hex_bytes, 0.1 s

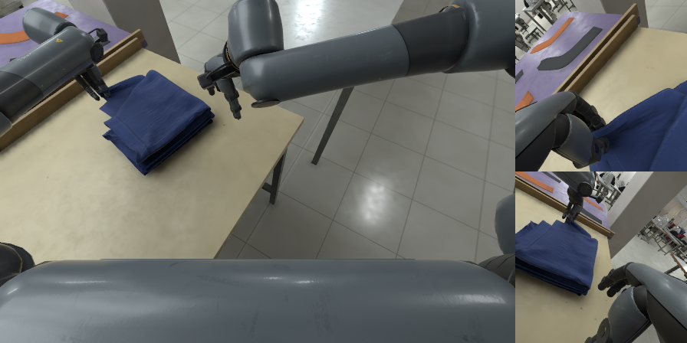R -76 373 389, 0 100 -1, -57 0 82, 82, tips 16 -3 124, 28 95 125, 6 96 125, -17 96 121. L -478 493 543, 18 97 -19, 70 -26 -66, 2, tips 17 -43 121, 25 -58 123, 6 -64 123, -14 -59 121. Base. Head 0 62. Camera 564, 0 88 47, 100 0 0

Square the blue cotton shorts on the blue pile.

8008008008008008002508008008008008008008008008008008008007E680D802800800800FFF800800800800800800800800800800800800800800800800800
